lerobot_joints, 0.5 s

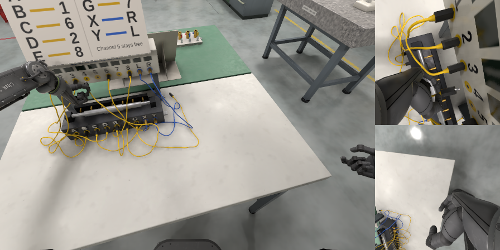R joints 31 106 -68 97 157 -55 66, 358 -439 235, 36 92 -16, 1 -17 -98, 23, tips 14 15 90, 14 64 92, 6 37 63, -8 34 55, -18 33 50. L joints 82 53 -102 55 -60 49 -60, 661 387 193, 64 -66 -39, 19 -36 91, 0, tips 13 -31 91, 18 -43 92, 6 -38 52, -8 -36 47, -19 -36 42. Torso joints 860. Base. Head 0 53. Camera 127 -1 672, 61 0 -80, 0 -100 0
{"right_j1.pos": 31.2, "right_j2.pos": 106.0, "right_j3.pos": -67.7, "right_j4.pos": 97.4, "right_j5.pos": 156.5, "right_j6.pos": -54.7, "right_j7.pos": 65.8, "right_grip.pos": 28, "right_thumb_x.pos": 13.7, "right_thumb_y.pos": 14.9, "right_thumb_z.pos": 90.4, "right_index_x.pos": 13.7, "right_index_y.pos": 64.3, "right_index_z.pos": 91.7, "right_middle_x.pos": 5.5, "right_middle_y.pos": 36.6, "right_middle_z.pos": 62.7, "right_ring_x.pos": -8.4, "right_ring_y.pos": 34.1, "right_ring_z.pos": 55.4, "right_little_x.pos": -18.0, "right_little_y.pos": 32.8, "right_little_z.pos": 50.3, "left_j1.pos": 81.9, "left_j2.pos": 52.9, "left_j3.pos": -101.6, "left_j4.pos": 54.9, "left_j5.pos": -60.3, "left_j6.pos": 49.3, "left_j7.pos": -60.0, "left_grip.pos": 0, "left_thumb_x.pos": 12.8, "left_thumb_y.pos": -30.6, "left_thumb_z.pos": 90.7, "left_index_x.pos": 18.2, "left_index_y.pos": -42.9, "left_index_z.pos": 92.0, "left_middle_x.pos": 5.8, "left_middle_y.pos": -37.8, "left_middle_z.pos": 52.4, "left_ring_x.pos": -8.1, "left_ring_y.pos": -35.8, "left_ring_z.pos": 46.8, "left_little_x.pos": -18.5, "left_little_y.pos": -35.6, "left_little_z.pos": 42.2, "t1.pos": 860.1, "forward.pos": 0.0, "left.pos": 0.0, "turn_left.pos": 0.0, "pan.pos": -0.1, "tilt.pos": 52.6}

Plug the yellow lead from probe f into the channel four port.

{"right_j1.pos": 31.2, "right_j2.pos": 106.1, "right_j3.pos": -67.8, "right_j4.pos": 97.5, "right_j5.pos": 156.6, "right_j6.pos": -54.7, "right_j7.pos": 65.7, "right_grip.pos": 29, "right_thumb_x.pos": 13.6, "right_thumb_y.pos": 14.9, "right_thumb_z.pos": 90.4, "right_index_x.pos": 13.5, "right_index_y.pos": 64.9, "right_index_z.pos": 91.6, "right_middle_x.pos": 5.5, "right_middle_y.pos": 36.6, "right_middle_z.pos": 62.7, "right_ring_x.pos": -8.4, "right_ring_y.pos": 34.0, "right_ring_z.pos": 55.4, "right_little_x.pos": -17.8, "right_little_y.pos": 32.9, "right_little_z.pos": 50.4, "left_j1.pos": 85.2, "left_j2.pos": 49.5, "left_j3.pos": -105.7, "left_j4.pos": 52.6, "left_j5.pos": -65.2, "left_j6.pos": 53.3, "left_j7.pos": -52.5, "left_grip.pos": 0, "left_thumb_x.pos": 15.2, "left_thumb_y.pos": -38.2, "left_thumb_z.pos": 87.1, "left_index_x.pos": 17.0, "left_index_y.pos": -35.9, "left_index_z.pos": 87.3, "left_middle_x.pos": 5.8, "left_middle_y.pos": -37.9, "left_middle_z.pos": 52.4, "left_ring_x.pos": -8.2, "left_ring_y.pos": -35.0, "left_ring_z.pos": 47.6, "left_little_x.pos": -18.3, "left_little_y.pos": -35.6, "left_little_z.pos": 42.1, "t1.pos": 860.1, "forward.pos": 0.1, "left.pos": 0.0, "turn_left.pos": 0.0, "pan.pos": -0.1, "tilt.pos": 52.6}
